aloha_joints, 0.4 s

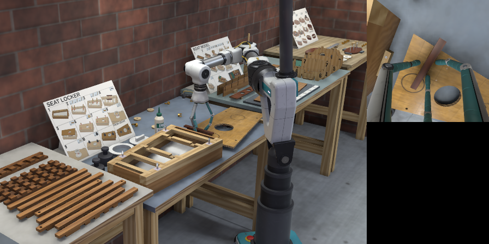R joints 87 102 -88 132 -93 84 -15, 288 -382 44, 0 0 -100, -70 -72 0, 48, tips 0 -31 200, 27 15 200, -26 15 200. Torso joints 281. Base. Camera 700 1793 971, -14 -92 -37, -99 15 1
[1.520, 1.784, -1.542, 2.311, -1.631, 1.467, -0.270, 0.28, 0.000, -0.031, 0.200, 0.027, 0.015, 0.200, -0.026, 0.015, 0.200, 0.281, 0.000, 0.000, 0.000]

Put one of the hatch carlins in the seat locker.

[1.517, 1.785, -1.547, 2.311, -1.636, 1.459, -0.269, 0.23, 0.000, -0.025, 0.200, 0.022, 0.012, 0.200, -0.022, 0.013, 0.200, 0.281, 0.000, 0.000, 0.000]
